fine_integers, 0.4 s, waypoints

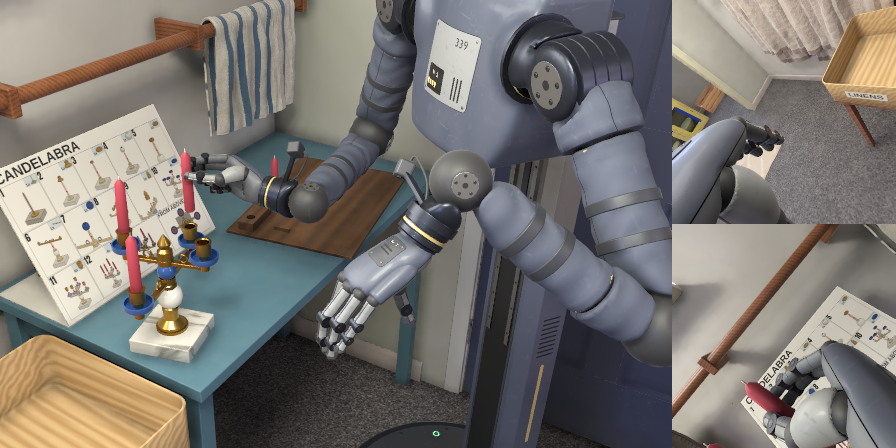R 478 -262 301, 99 -10 5, -11 -99 10, 13, tips 19 33 124, 24 62 126, 6 61 125, -10 43 56, -22 42 51. L 386 278 312, 0 0 -100, -100 0 0, 96, tips 15 12 123, 21 -105 124, 4 -107 125, -13 -107 122, -28 -104 102. Base. Camera 735 935 882, -36 -79 -49, -91 40 3
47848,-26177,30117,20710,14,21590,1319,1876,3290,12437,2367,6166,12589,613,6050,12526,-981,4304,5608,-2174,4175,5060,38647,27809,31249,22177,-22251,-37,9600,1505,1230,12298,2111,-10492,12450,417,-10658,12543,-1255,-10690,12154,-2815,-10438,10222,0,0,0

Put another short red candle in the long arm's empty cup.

47815,-27308,27148,20596,-88,21366,0,1872,4685,11942,2246,5281,12276,600,5488,12287,-1004,4257,5597,-2081,4044,5193,38693,27852,31275,22180,-22252,-32,9600,1501,1199,12308,2095,-10496,12421,452,-10579,12464,-1257,-10690,12154,-2816,-10437,10222,0,-21,0
